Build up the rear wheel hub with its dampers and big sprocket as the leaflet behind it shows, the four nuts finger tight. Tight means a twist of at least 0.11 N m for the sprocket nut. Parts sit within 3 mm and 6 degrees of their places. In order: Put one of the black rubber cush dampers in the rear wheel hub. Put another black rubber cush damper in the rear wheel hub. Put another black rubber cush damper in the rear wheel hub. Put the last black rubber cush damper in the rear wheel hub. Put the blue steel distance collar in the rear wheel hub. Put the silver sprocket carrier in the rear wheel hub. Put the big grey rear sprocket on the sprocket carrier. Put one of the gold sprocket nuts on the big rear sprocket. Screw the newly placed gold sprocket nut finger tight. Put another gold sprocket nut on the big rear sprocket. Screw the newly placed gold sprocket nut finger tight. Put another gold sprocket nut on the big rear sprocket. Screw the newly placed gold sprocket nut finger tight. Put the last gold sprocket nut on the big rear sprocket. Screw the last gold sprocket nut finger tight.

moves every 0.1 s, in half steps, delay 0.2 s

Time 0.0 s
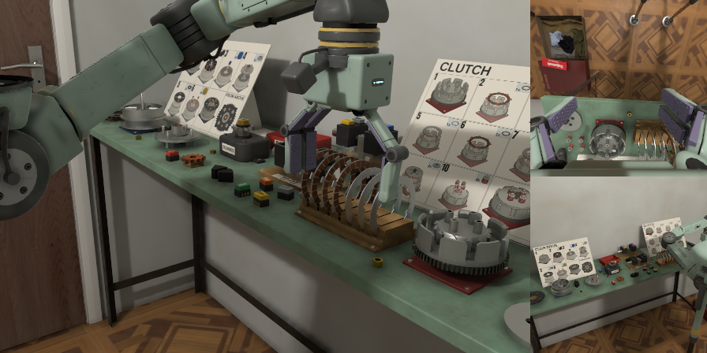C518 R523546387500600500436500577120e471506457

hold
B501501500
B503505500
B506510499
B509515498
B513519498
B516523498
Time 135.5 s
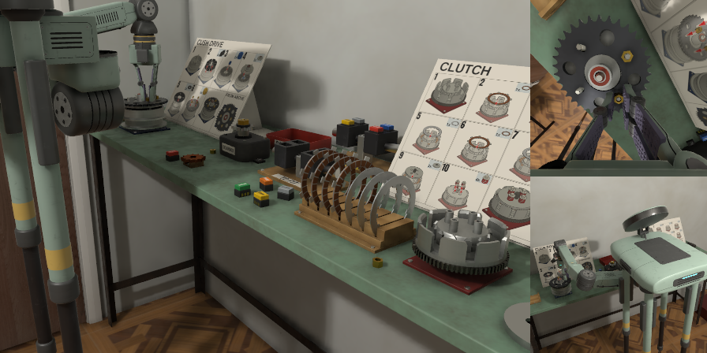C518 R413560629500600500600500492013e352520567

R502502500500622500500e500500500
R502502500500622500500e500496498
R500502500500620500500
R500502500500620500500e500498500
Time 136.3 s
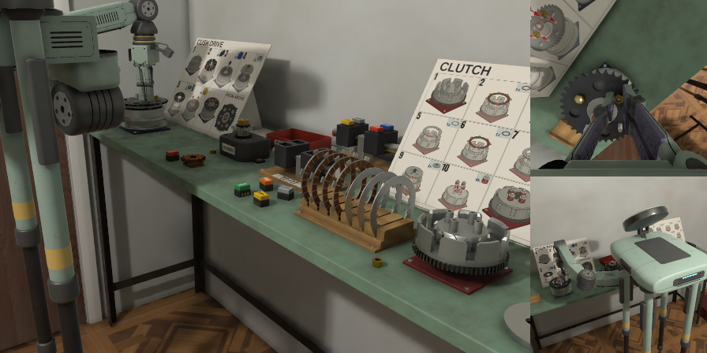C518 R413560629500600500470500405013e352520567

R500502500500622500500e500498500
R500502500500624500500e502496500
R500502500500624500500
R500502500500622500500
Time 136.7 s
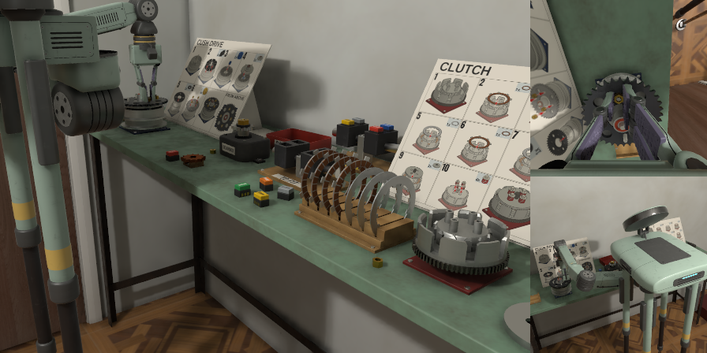C518 R413560629500600500407500463013e352520567

R500502500500612500500
R500502500500574500500
R500502500500526500500
hold
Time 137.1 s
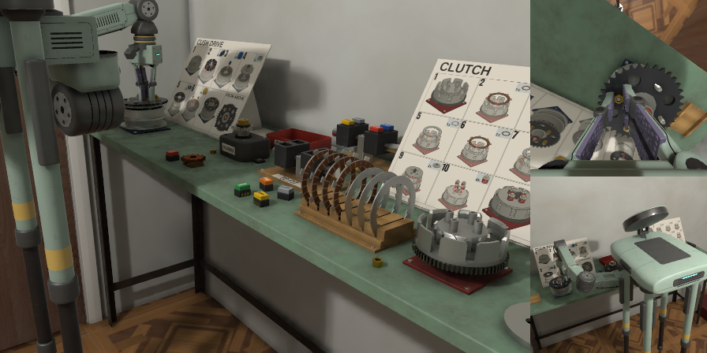C518 R413560629500600500413500549013e352524568

R500502500500500500500
R500502500500500500510
R500502500500500500507
hold
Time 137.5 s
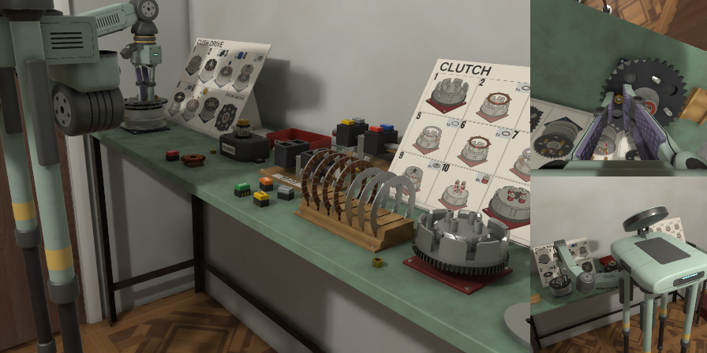C518 R413560629500600500419500559013e352524568

hold
R500500500500490500500
R500498496500450500500
R500498492500406500500e494474486
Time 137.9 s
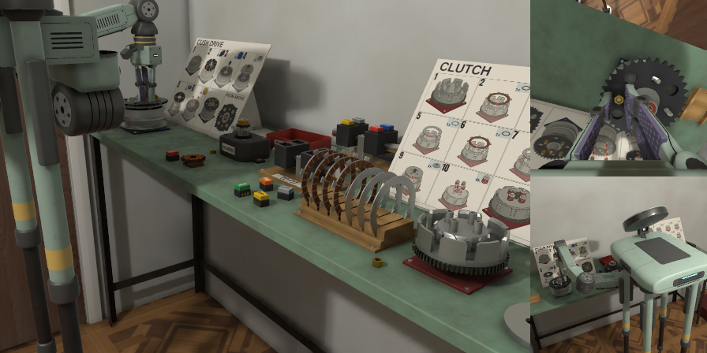C518 R413561629500600500419500559020e352524568

R500500494500386500500e496468484
R502500500500378500500
R502500506500378500500
R500500508500380500500
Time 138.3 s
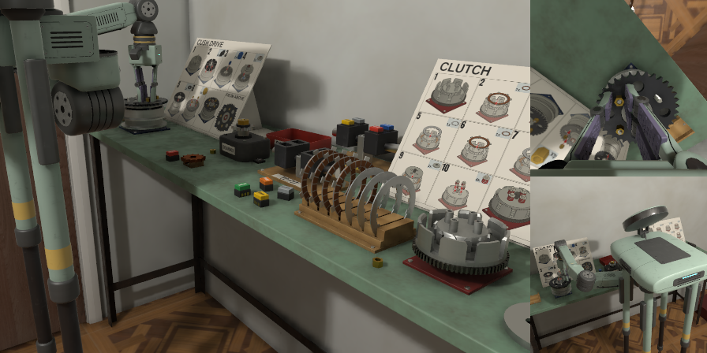C518 R413561628500600499400500496020e352519566

R498500506500380500500
R498500502502380500500
R500500500502378500500e500488494
R500498500500378500500
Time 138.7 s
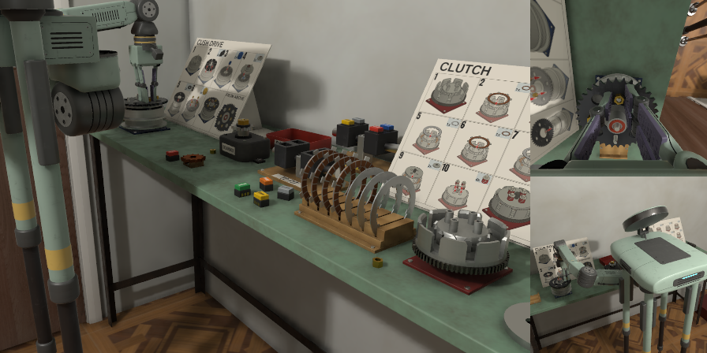C518 R414561630500600499431500427020e353514565

R500500500500382498500e498504500
R498500500500380500500e498502500
R498502500500380500500e496510502
R500500500500380500500e500500500
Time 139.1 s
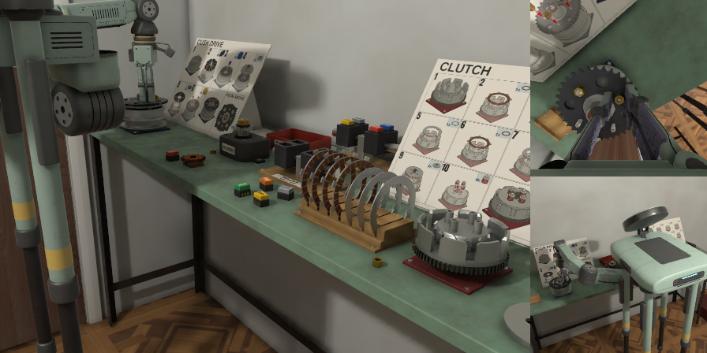C518 R413561630501600500523500403020e353512564

R500500500500380500500e500500500
R500498500500380500500e500500500
R500500500500378500500e500496498
R500500500500380500500e500504502
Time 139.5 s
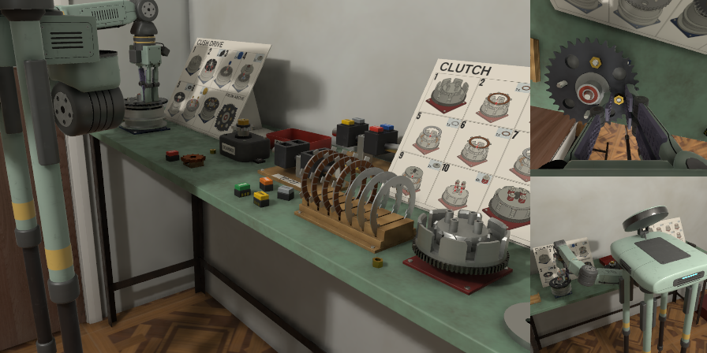C518 R413561630500600500584500446020e353512564

R500500498500382500500
R500502498500382500500e500504502
R504498498500380502500e502500502
R508500498500378500500e502504504
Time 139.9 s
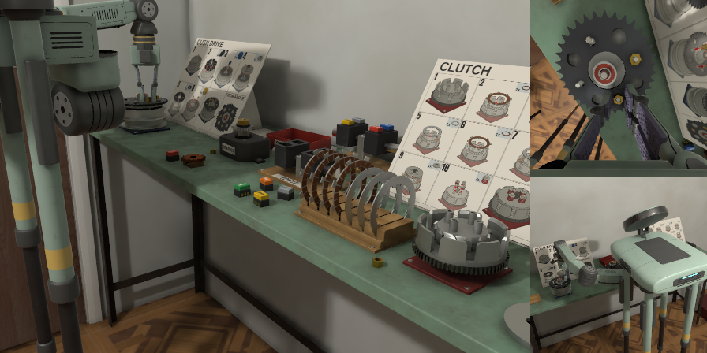C518 R413561630500600500595500531020e353512564

R508500500500380500500e504498502
R504500500500378500500e504498502
R498500502500380500500e500502502
R492500502500388500500
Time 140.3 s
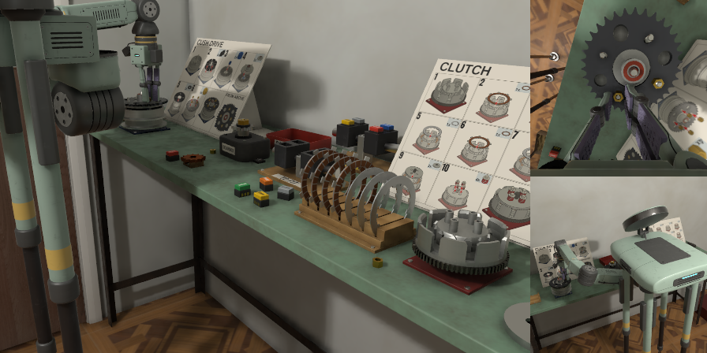C518 R415561629500600500525500597020e353512564

R492500502500416500500e498492494
R496500500500454500480e498504500
R500502500500480500500
hold
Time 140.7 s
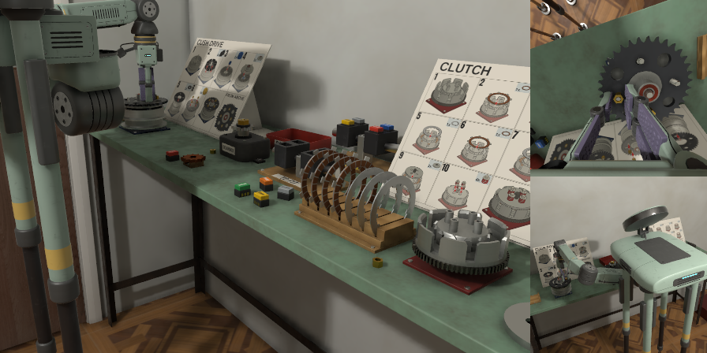C518 R413561630500600500461500592020e353511564

hold
hold
hold
hold
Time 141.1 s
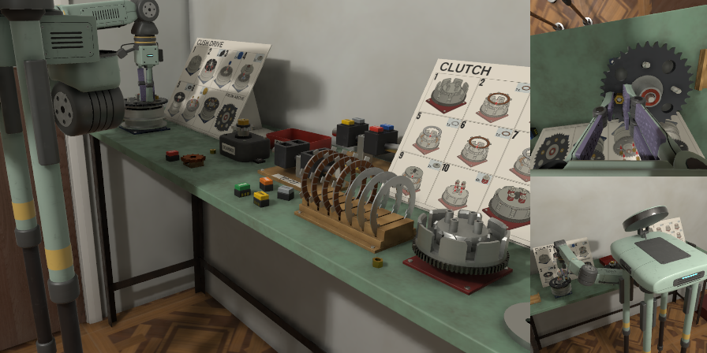C518 R414561629500600500453500588014e353512564

hold
R498498500500508500500
R498498500500550500500
R498498500500596500500
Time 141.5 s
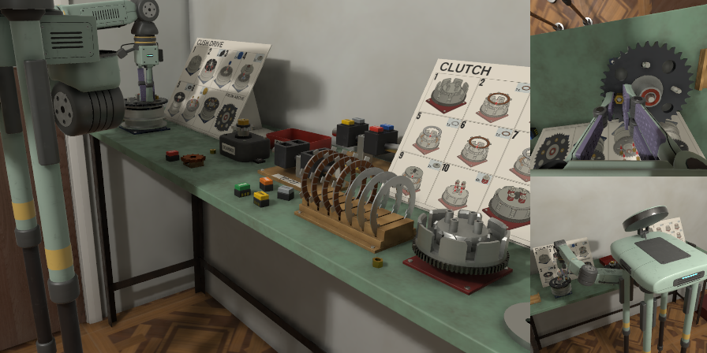C518 R414561629500600500453500588013e353512564

R498498502500620500500e496536514
R500498502500622500500
R500500502500620500500
R500500502500622500500e500504502
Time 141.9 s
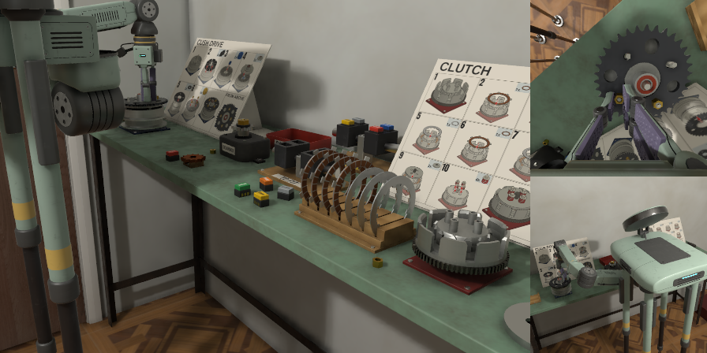C518 R413561629500600500510501600013e352517566

R500500502500622500500
R498500502500620500500e498504500
R500500502500624500500e498496496
R500500500500624500500
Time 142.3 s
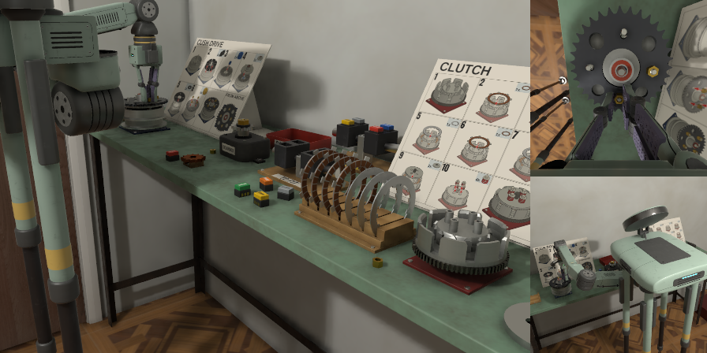C518 R413561629500600500589500546013e352521567

R500498500500622500500e500502500
R500498500500622500500e500494498
R500498500500622500500
R500498500500622500500e500498500
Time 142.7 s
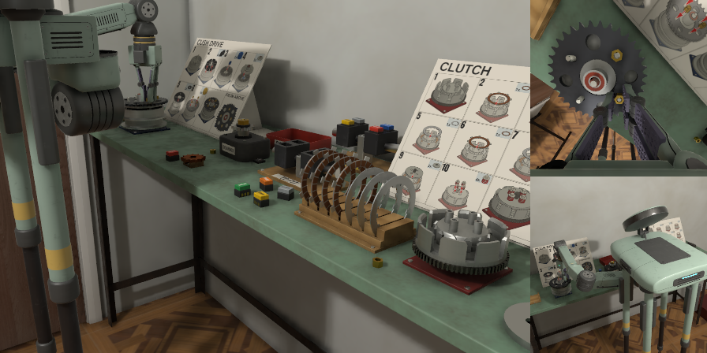C518 R413561630500600500595500470013e352521567

R502500500500622500500e502492498
R502498500500624500500
R502498500500622500500e502496500
R502498500500624500500
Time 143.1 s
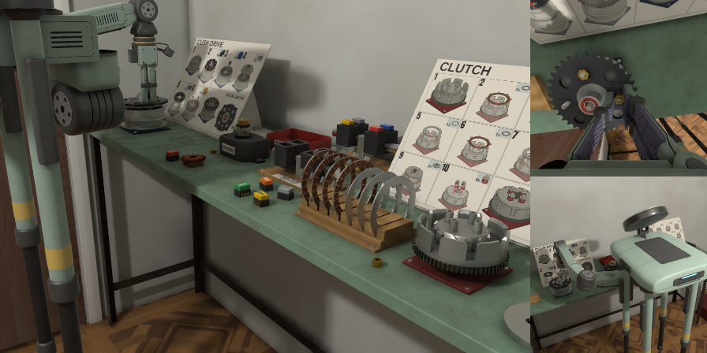C518 R413561630500600500526500403013e352521567

R500498498500622500500e500506502
R500500500500622500500e500494498
R500500500500622500500
R500500500500624500500e502496500
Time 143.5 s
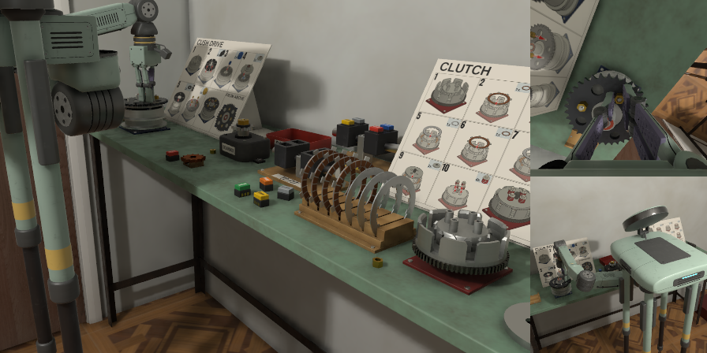C518 R413561630500600500450500413013e352521567

R500500500500622500500e502492498
R500500500500622500500
R498500500500622502500
R498500500500612502500
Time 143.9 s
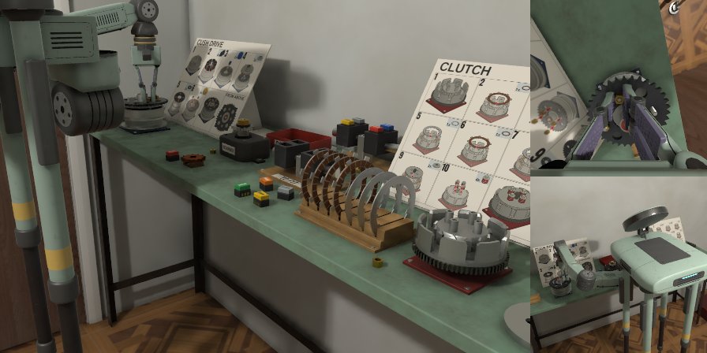C518 R414561630501600500400501497013e352521567

R498500500500574500500
hold
hold
hold
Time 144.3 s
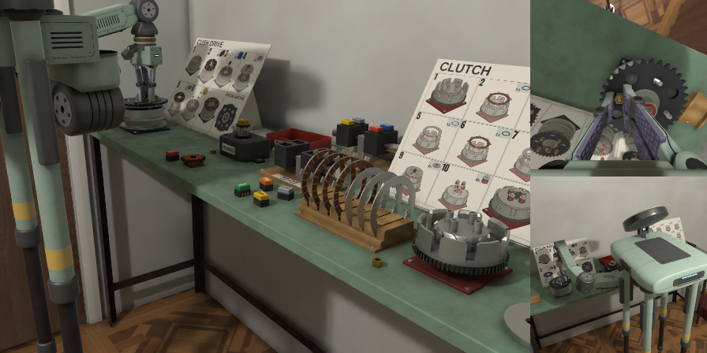C518 R414561629500600500418500557013e352524568

R500500500500500502510
R500500500500500500507
hold
hold
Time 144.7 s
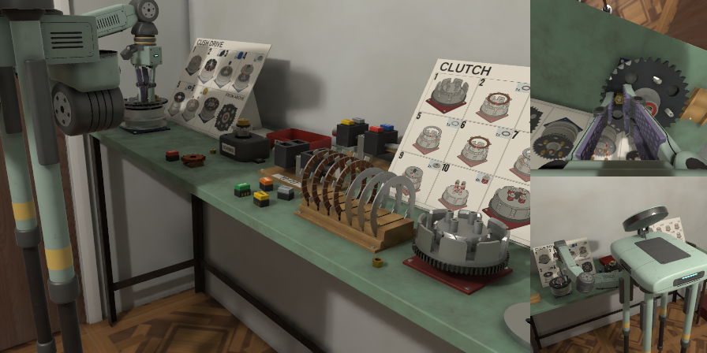C518 R414561629500600500419500559018e352524568

R500498498500474500500
R498500494500426502500
R498500492500392500500
R502500498500382500500e498470486
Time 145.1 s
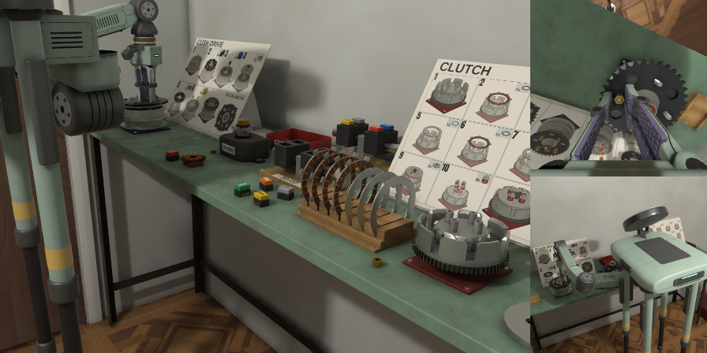C518 R414561629500600500412500547020e352524568

R502500504500378500500
R502500508500380500500
R498500506500380500500
R498498504500380500500e506464486
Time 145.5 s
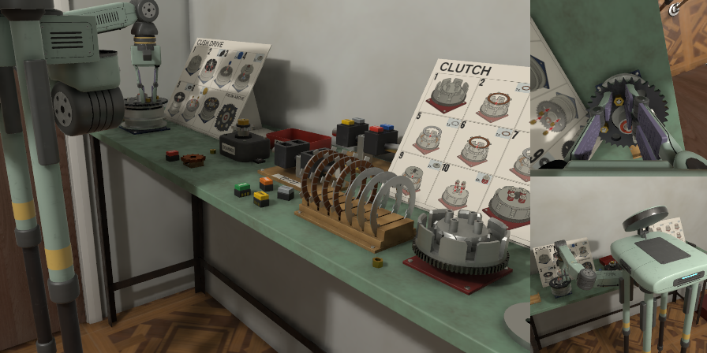C518 R414561629500600500411500453020e352517566

R500498502500382500500e502478490
R500500500502382500500e498496496
R500502500502380500500
R498500500500380500500e498502500
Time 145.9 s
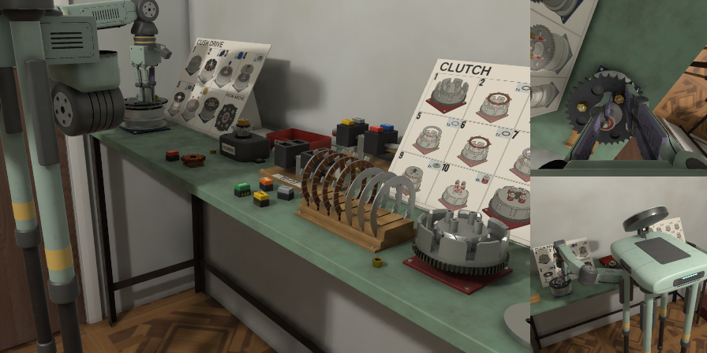C518 R414561630500600500469500405020e353512564

R500498500500378498500
R500502500500380498500e498508502
R498500498500380500500e500500500
R500500498500378500500e500504502
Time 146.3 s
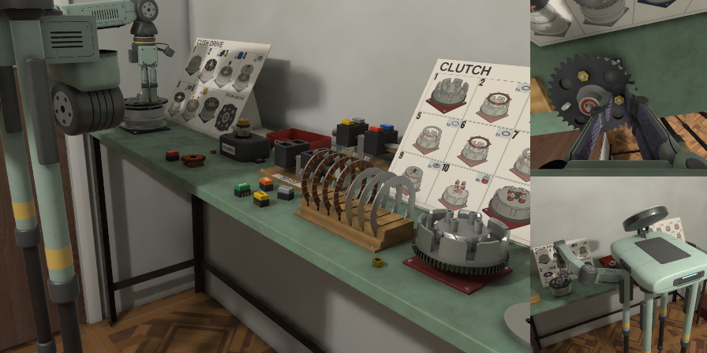C518 R413561630500600500553500416020e353512564

R500498500500382500500e500500500
R500502500500382500500e500508504
R500500500500380500500e500502502
R500500500500378500500e502498500
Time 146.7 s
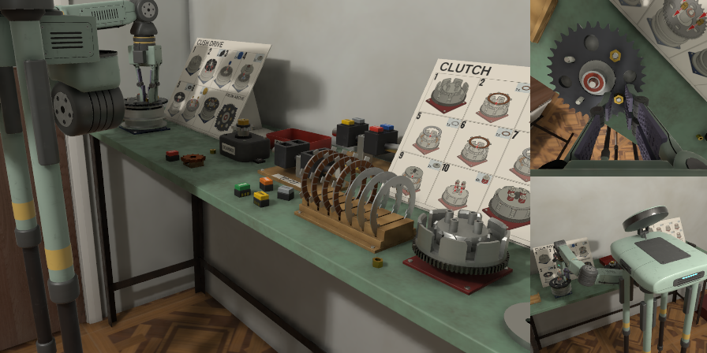C518 R413561630500600500599500487020e352512564

R502498498500378500500e502500502
R506500496500380500500
R508500498500380500500e502502504
R506500500500380500500e504500504
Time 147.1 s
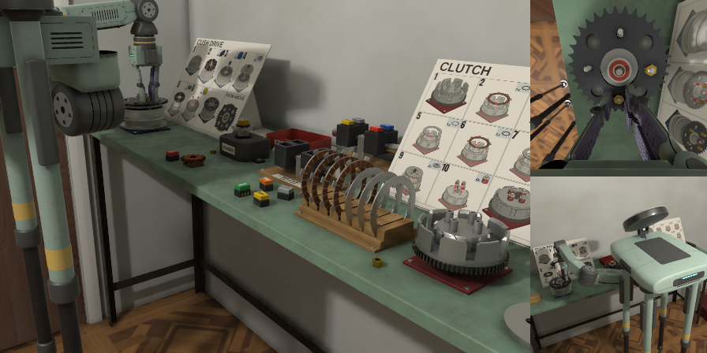C518 R414561629500600500573500569020e352513564

R500502502500380500500e502508506
R494500502500380500500e500500500
R492500502500402500500
R494498502500438500500
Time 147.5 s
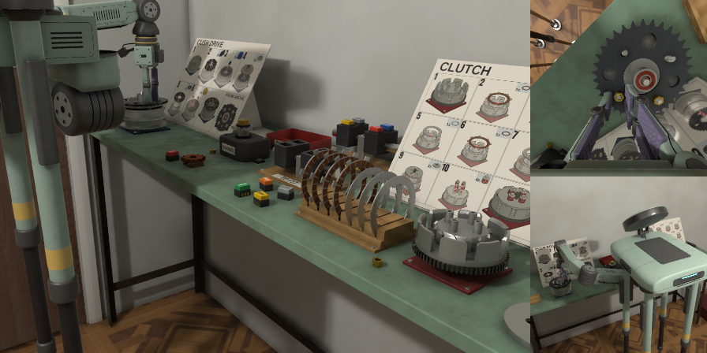C518 R414561629500600500481500598020e353513564

R498500500500468500480
hold
hold
hold
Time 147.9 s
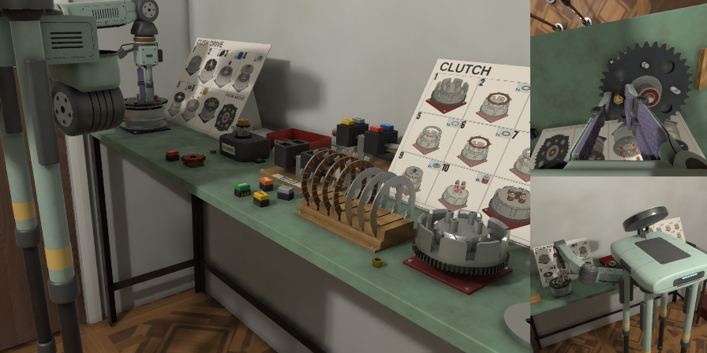C518 R413561630500600500453500588016e353510563

R500500500
hold
hold
hold
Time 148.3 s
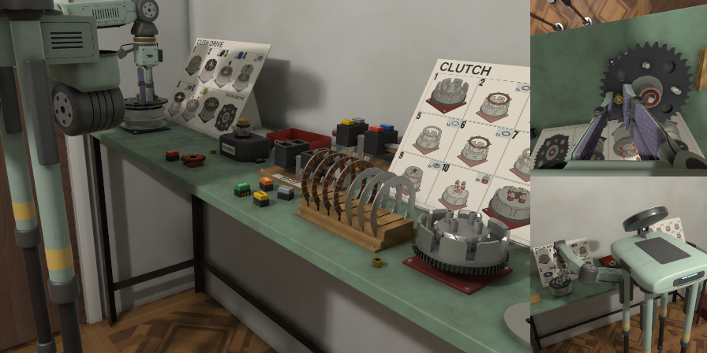C518 R413561629500600500453500588013e353510563

R500500500500526500500
R500500500500574500500
R500500500500610500500
R500500500500620500500e494538514
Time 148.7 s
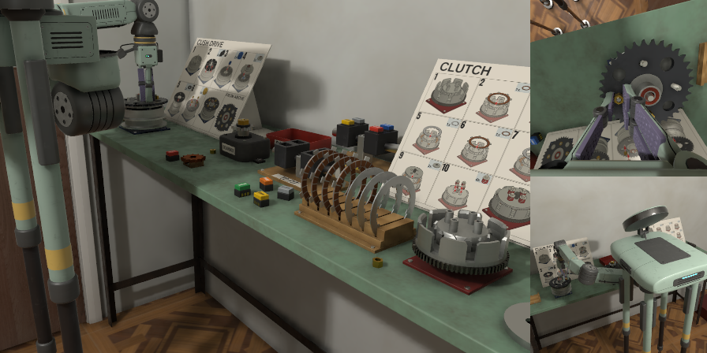C518 R413561629500600500476500597013e353512564

R500500500500622500500
R500500500500624500500
R500500500500622500500
R500500500500624500500e500504502
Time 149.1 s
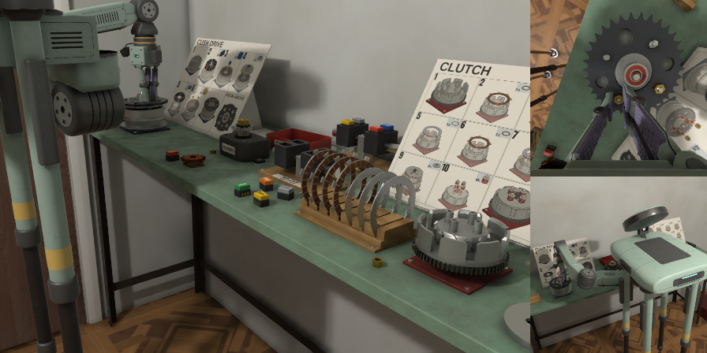C518 R413561629500600500550500586013e352518566

R500500500500622500500
R500500500500624500500e500490496
R500500502498622500500
R500500502500620500500e500510504
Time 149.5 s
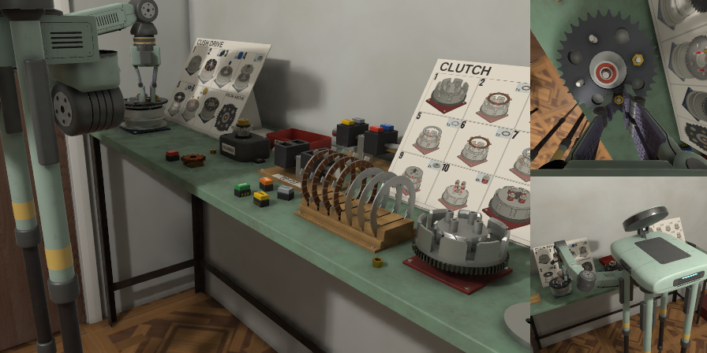C518 R413561629500600501599500514013e351521567

R500500500500620500500e500496498
R500500500500622500500e502490498
R500500500500624500500
R500500500500622500500e500500500
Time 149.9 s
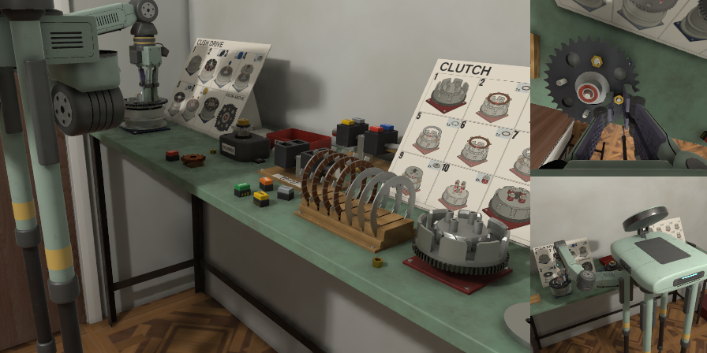C518 R413561630500600500564500424013e352520566

R500500500500622500500
R500500500500622500500e500500500
R500500500500622500500e502492498
R500500500500622500500
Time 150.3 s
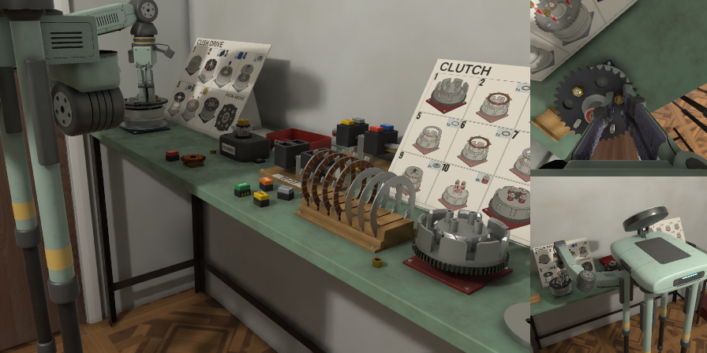C518 R413561630501600500481500402013e352521567

R500500500500622500500e502504504
R500500500500622500500e502494500
R500500500500620500500
R500500500500622500500e502490498
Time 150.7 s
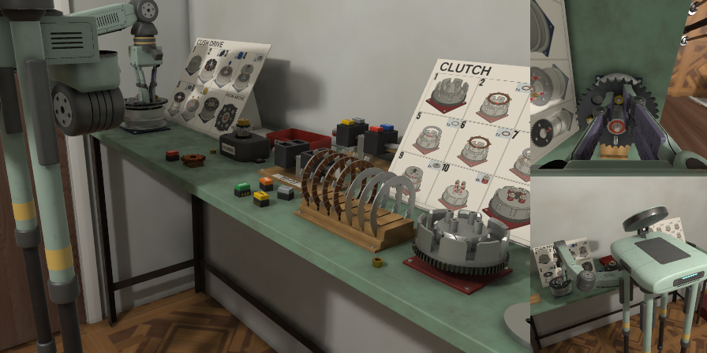C518 R413561630500600500417500444013e352521567

R500500500500624500500
R500500500500624500500
R500500500500598500500
R500500500500546500500
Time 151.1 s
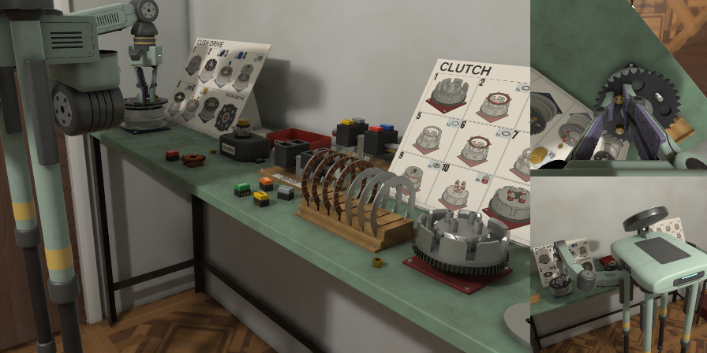C518 R413561629500600500405500530013e352520567

R500500500500512500500
hold
hold
R500500500500500500510
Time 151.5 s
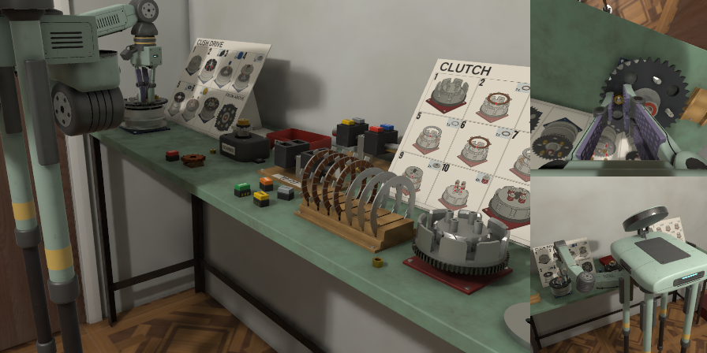C518 R413561629500600499419500559013e352523568

R500500500500500500507
hold
hold
R500500498500472500500e498484492
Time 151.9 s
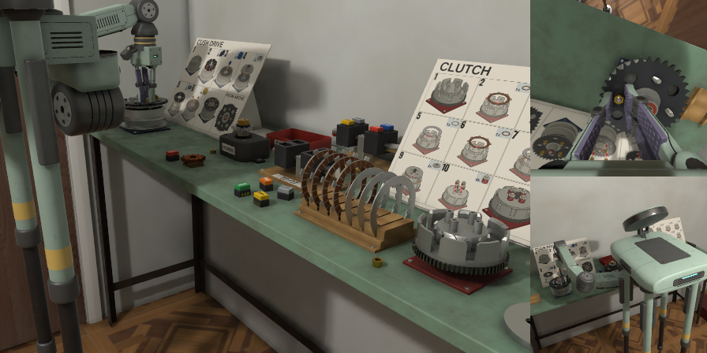C518 R414561629500600500419500559020e352523568

R498500492500426500500
R498498492500392500500
R502500498500382500500
R502500504500382500500
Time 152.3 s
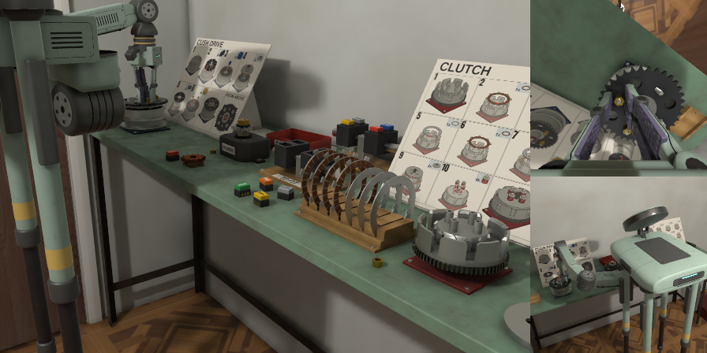C518 R413561628500600499404500527020e351521567

R500500508500380500500
R498500508500380500500
R500500504500382500500e504482494
R500500500502380500500e500492496
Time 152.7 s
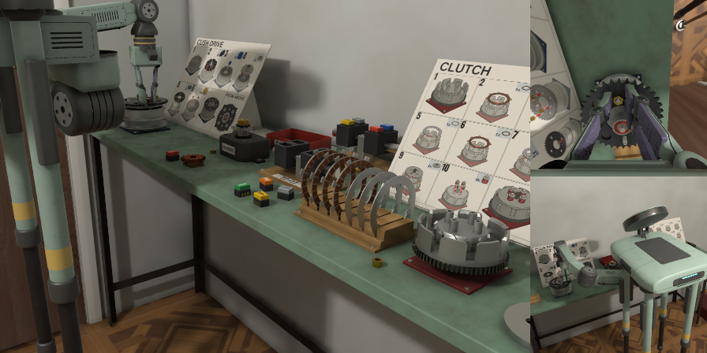C518 R413561629500600500417500444020e352515565

R500500500502378500500e498498498
R498500500500380500500e498504500
R498500500500380500500
R500500500500382500500e500502500
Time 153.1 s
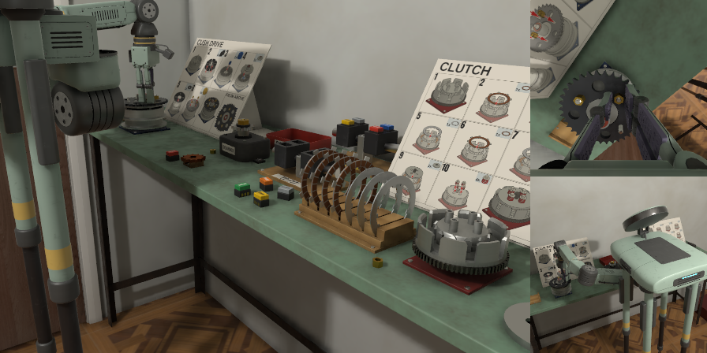C518 R413561630500600500491500400020e353512564

R500498500500380500500
R500500500500378500500e498508502
R500500500500380500500
R500502498500378500500e496510502
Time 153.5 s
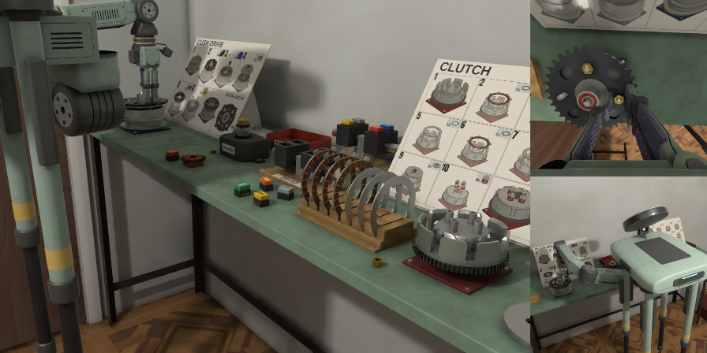C518 R413561630500600500570500429020e353512563

R500500500500380500500e498504502
R500500500500382500500e498506502
R500498500502380500500e500500500
R502500498500382500500e502496498
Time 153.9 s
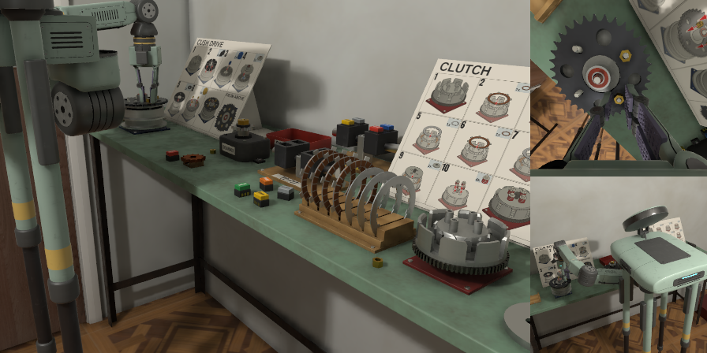C518 R413561630500600500599500510020e352513564

R506500496500380500500e502500502
R508500498500380500500
R506500500500378500500e502506506
R500500502500378500500
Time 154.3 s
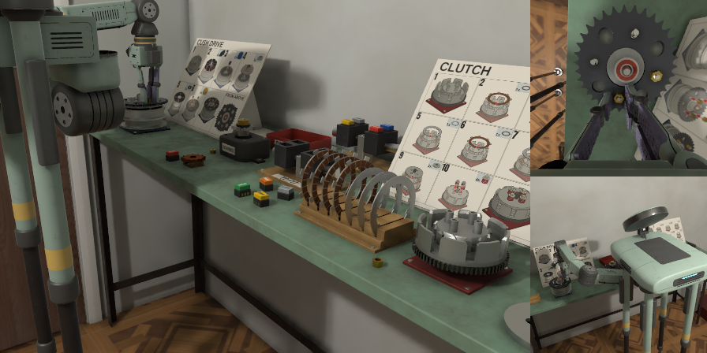C518 R414561629500600500557500582020e353513564

R494502502500380500500e498506502
R492498502500400500500e496508500
R496500500500434500500e496508500
R498500500500468500480
